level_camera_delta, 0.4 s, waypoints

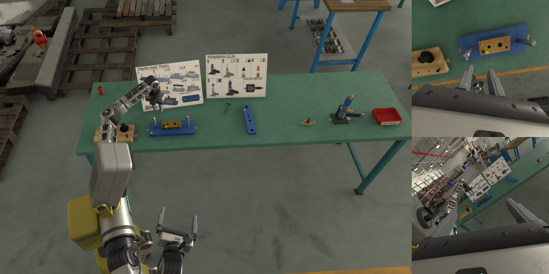R -105 1018 435, 4 20 98, 92 36 -11, 110. L -295 1299 1222, 1 100 0, 94 -1 -34, 32. Base. Camera 1518, -1 79 61, 100 1 0

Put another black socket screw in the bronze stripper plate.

R500500500 L448476485499477501500 B500500500
